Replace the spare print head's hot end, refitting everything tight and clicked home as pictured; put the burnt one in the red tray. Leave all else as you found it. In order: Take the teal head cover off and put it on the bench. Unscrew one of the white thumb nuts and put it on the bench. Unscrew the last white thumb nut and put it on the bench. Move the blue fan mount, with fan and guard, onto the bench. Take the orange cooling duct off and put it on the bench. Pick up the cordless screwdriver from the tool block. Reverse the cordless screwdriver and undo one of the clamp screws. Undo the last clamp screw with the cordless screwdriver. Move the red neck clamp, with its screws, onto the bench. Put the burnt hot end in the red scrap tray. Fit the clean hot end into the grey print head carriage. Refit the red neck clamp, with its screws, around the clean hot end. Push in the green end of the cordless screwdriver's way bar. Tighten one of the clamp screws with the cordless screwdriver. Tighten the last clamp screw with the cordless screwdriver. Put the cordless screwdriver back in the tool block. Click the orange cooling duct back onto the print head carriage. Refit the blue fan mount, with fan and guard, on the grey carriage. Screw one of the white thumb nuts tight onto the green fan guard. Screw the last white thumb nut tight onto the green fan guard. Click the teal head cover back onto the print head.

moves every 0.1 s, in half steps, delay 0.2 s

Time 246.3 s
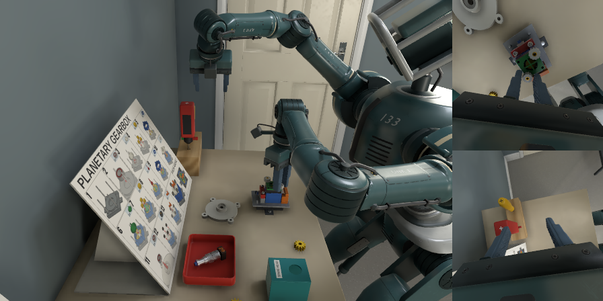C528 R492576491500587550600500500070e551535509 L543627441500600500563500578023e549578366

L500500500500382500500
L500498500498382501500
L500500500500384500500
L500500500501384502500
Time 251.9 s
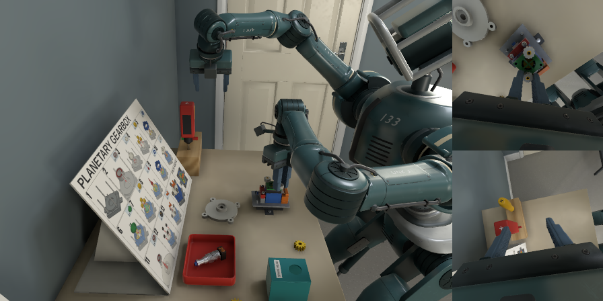C528 R492576491500587550600500500070e551535509 L543627441500600500584500554018e549579366

L501500502500506500500
L501500502500528500500
L501500502500548500500
L501500502500538500500
hold
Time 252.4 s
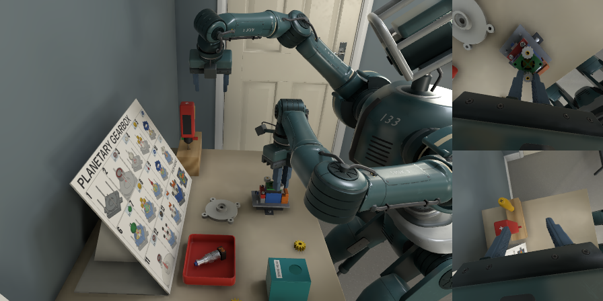C528 R492576491500587550600500500070e551535509 L543627441500600500588500547018e549579366

hold
L501500502502502499540
L501500502502502499540
L500500500500500500540
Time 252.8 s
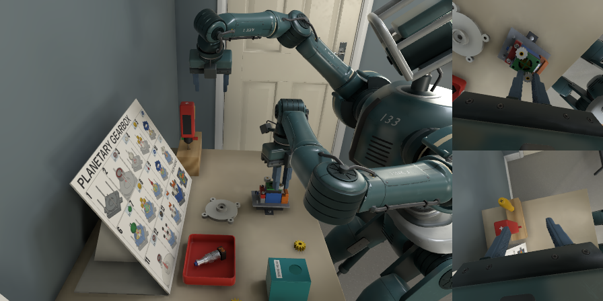C528 R492576491500587550600500500070e551535509 L543627441500600500595500532017e549579366

L500502500500500500540
L500502500500500500535
L500500500
hold
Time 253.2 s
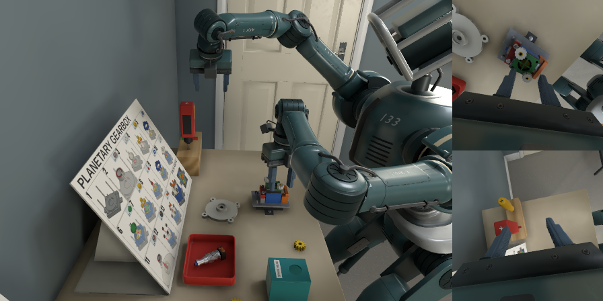C528 R492576491500587550600500500070e551535509 L543627441500600500595500531048e549579366

hold
L500498500
L500486500
L499472496500498500500
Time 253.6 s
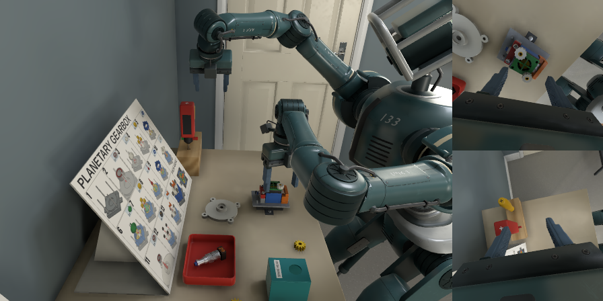C528 R492576491500587550600500500070e551535509 L543627441500600500595500531074e549579366

L497460474500488500500
L496456449500476500500
L494466421500462500500
L490476401500452500500
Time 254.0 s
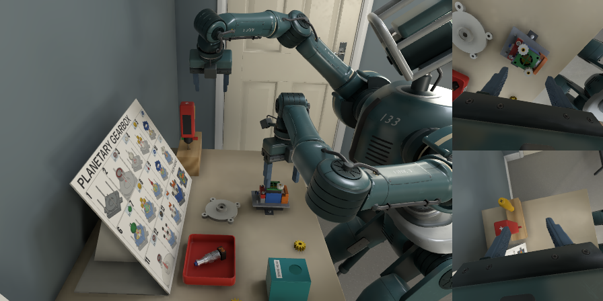C528 R492576491500587550600500500070e551535509 L542622439500600500594500535074e550577364

L491486393499446498500
L491492390499442498500e565500416
L492498391500442500500e572502421
L491502390500440500500e576504428
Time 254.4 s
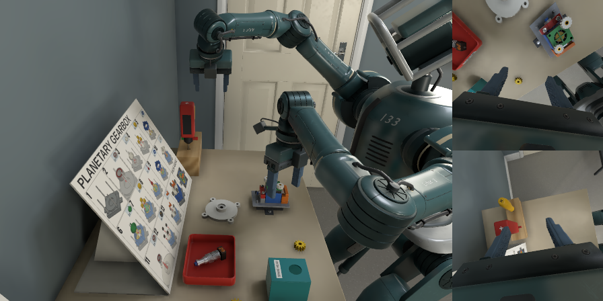C528 R492576491500587550600500500070e551535509 L540616418500600500576500565074e560575347

L490504391499440498500
L491508393497444500500
L492514400497452500500
L494520409499458498500
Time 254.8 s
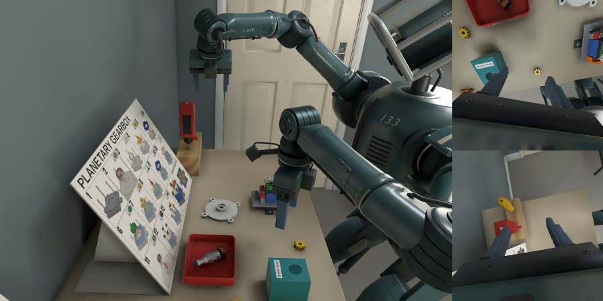C528 R492576491500587550600500500070e551535509 L538616394500600501539499592074e576576331

L496528430500468500500
L497532453498478501500
L498528476498488501500
L499522493
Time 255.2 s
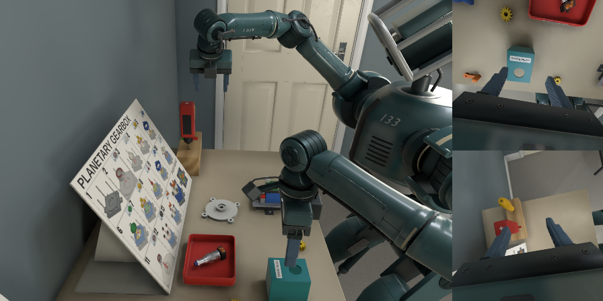C528 R492576491500587550600500500070e551535509 L536621375500600501508499600074e589580323

hold
L498502501500500500500
hold
hold
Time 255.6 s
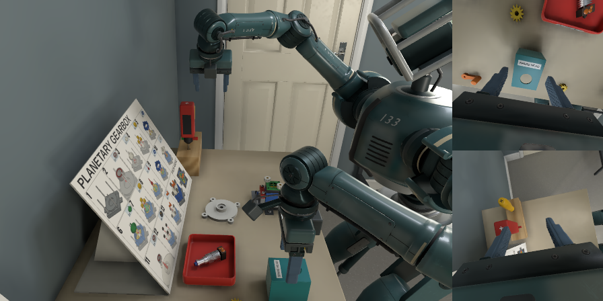C528 R492576491500587550600500500070e551535509 L536625371500600500503500600074e592582322

L500512500500498500500
L500524500
L502536499
L502540499
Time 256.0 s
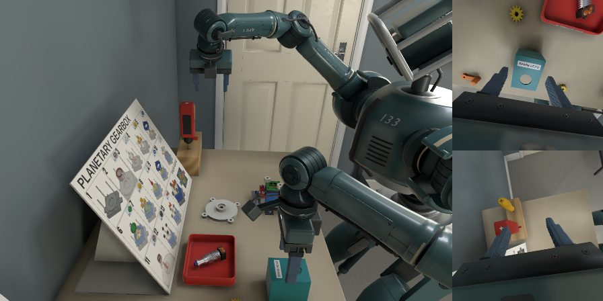C528 R492576491500587550600500500070e551535509 L536626372500600500502500600074e591582322

L500534500
L500520500
hold
L500502500
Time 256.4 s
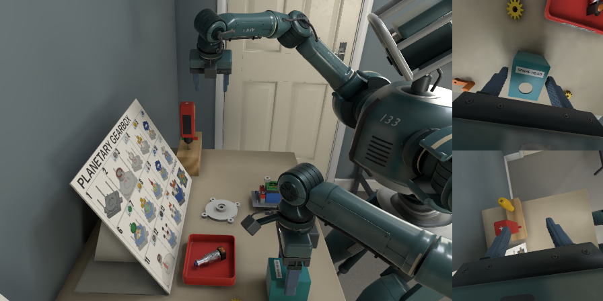C528 R492576491500587550600500500070e551535509 L536634371500600500502500600074e592585321

hold
L500500500
L500500500499500498482
hold
L500500500500500500500
